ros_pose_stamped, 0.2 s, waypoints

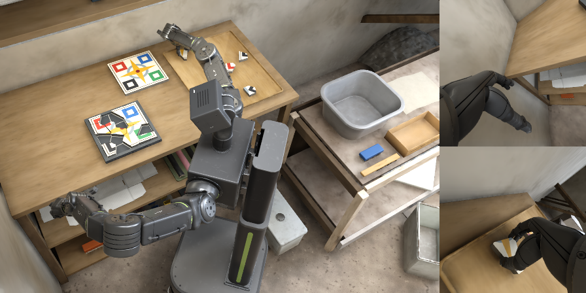R 419 -741 24, 0 0 -100, -47 -88 -1, 39, tips 13 12 104, 20 64 105, 6 65 105, -8 34 52, -17 33 47. L 519 268 111, 0 -1 -100, -98 18 0, 79, tips 13 7 104, 20 -85 106, 5 -85 105, -8 -34 55, -18 -33 50. Base. Camera -92 844 1492, 10 -59 -80, -97 -25 6
right_pose: {position: {x: 0.4190, y: -0.7412, z: 0.0239}, orientation: {x: -0.970, y: 0.242, z: -0.001, w: 0.003}}
right_gripper: {position: 0.0393}
right_thumb: {thumb_x: 0.0129, thumb_y: 0.0124, thumb_z: 0.1043}
right_index: {index_x: 0.0199, index_y: 0.0641, index_z: 0.1053}
right_middle: {middle_x: 0.0057, middle_y: 0.0646, middle_z: 0.1051}
right_ring: {ring_x: -0.0084, ring_y: 0.0336, ring_z: 0.0523}
right_little: {little_x: -0.0175, little_y: 0.0332, little_z: 0.0472}
left_pose: {position: {x: 0.5187, y: 0.2683, z: 0.1105}, orientation: {x: 0.641, y: -0.767, z: 0.002, w: 0.003}}
left_gripper: {position: 0.0791}
left_thumb: {thumb_x: 0.0130, thumb_y: 0.0069, thumb_z: 0.1044}
left_index: {index_x: 0.0197, index_y: -0.0847, index_z: 0.1056}
left_middle: {middle_x: 0.0055, middle_y: -0.0849, middle_z: 0.1054}
left_ring: {ring_x: -0.0082, ring_y: -0.0339, ring_z: 0.0555}
left_little: {little_x: -0.0176, little_y: -0.0333, little_z: 0.0500}
base: {forward: 0.0000, left: 0.0000, turn_left: 0.000}

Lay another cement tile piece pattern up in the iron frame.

right_pose: {position: {x: 0.4192, y: -0.7401, z: 0.0383}, orientation: {x: -0.971, y: 0.240, z: -0.001, w: 0.003}}
right_gripper: {position: 0.0245}
right_thumb: {thumb_x: 0.0139, thumb_y: 0.0278, thumb_z: 0.1019}
right_index: {index_x: 0.0189, index_y: 0.0563, index_z: 0.1042}
right_middle: {middle_x: 0.0055, middle_y: 0.0557, middle_z: 0.1030}
right_ring: {ring_x: -0.0085, ring_y: 0.0336, ring_z: 0.0509}
right_little: {little_x: -0.0168, little_y: 0.0331, little_z: 0.0465}
left_pose: {position: {x: 0.5188, y: 0.2682, z: 0.1105}, orientation: {x: 0.641, y: -0.767, z: 0.002, w: 0.003}}
left_gripper: {position: 0.0789}
left_thumb: {thumb_x: 0.0129, thumb_y: 0.0074, thumb_z: 0.1043}
left_index: {index_x: 0.0196, index_y: -0.0838, index_z: 0.1056}
left_middle: {middle_x: 0.0055, middle_y: -0.0847, middle_z: 0.1054}
left_ring: {ring_x: -0.0082, ring_y: -0.0339, ring_z: 0.0558}
left_little: {little_x: -0.0182, little_y: -0.0334, little_z: 0.0493}
base: {forward: 0.0000, left: 0.0001, turn_left: 0.000}
